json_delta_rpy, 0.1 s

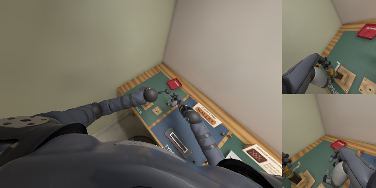R 460 -114 119, 23 70 -68, 95 -31 0, 11, tips 18 28 106, 17 65 108, 7 43 74, -10 41 66, -21 39 59. L 450 39 141, 0 0 -100, -92 -38 0, 20, tips 15 -28 125, 24 -65 125, 6 -61 125, -10 -40 66, -21 -39 59. Base. Head 12 60. Camera 116 13 734, 49 10 -86, 21 -98 0

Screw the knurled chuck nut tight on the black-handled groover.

{"left": {"position": {"x": 0.2, "y": 0.5, "z": 0.0}, "rotation": {"roll": 0.1, "pitch": 0.0, "yaw": -10.1}, "grip": 0.03, "thumb": {"thumb_x": 0.5, "thumb_y": -1.5, "thumb_z": 0.0}, "index": {"index_x": -0.5, "index_y": 1.0, "index_z": 0.0}, "ring": {"ring_x": 0.0, "ring_y": 0.0, "ring_z": -1.5}, "little": {"little_x": -0.1, "little_y": 0.0, "little_z": -1.4}}}
